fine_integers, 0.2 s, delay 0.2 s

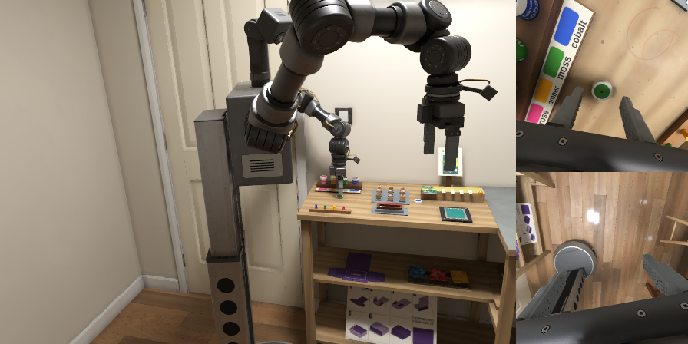R 440 -456 1334, 0 0 -100, 0 -100 0, 110. L 357 496 894, 0 0 -100, -1 -100 0, 53. Base. Camera 117 -1307 1611, -7 94 -32, 100 5 -8
43981,-45586,133427,31412,7,8,11000,35749,49565,89407,31393,-218,56,5260,0,0,0

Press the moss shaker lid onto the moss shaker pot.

43987,-45575,133421,31411,7,8,11000,35713,49529,86817,31391,-249,72,5260,-7,0,-3
